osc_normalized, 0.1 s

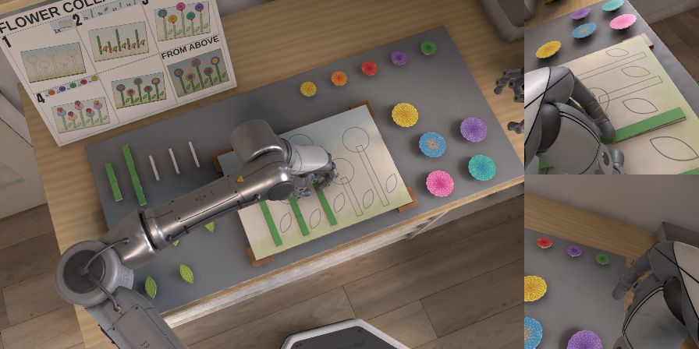R 568 -369 159, 2 28 -96, 100 -9 0, 40, tips 13 12 129, 16 89 130, 7 47 80, -11 44 72. L 529 15 31, -29 0 -96, -22 97 6, 5, tips 17 -35 122, 19 -64 122, 7 -47 77, -11 -43 68. Base. Camera 250 195 1089, 31 -7 -95, -24 -97 0

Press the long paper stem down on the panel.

[0.000, 0.000, 0.000, 0.000, 0.000, 0.000, 0.22, 0.000, 0.000, 0.000, 0.000, 0.000, 0.000, 0.000, 0.000, 0.000, 0.000, 0.000, 0.000, 0.006, 0.013, 0.038, 0.000, 0.000, 0.000, 0.90, 0.000, 0.000, 0.000, 0.000, 0.000, 0.000, 0.000, 0.000, 0.000, 0.000, 0.000, 0.000, 0.000, 0.000, 0.000]
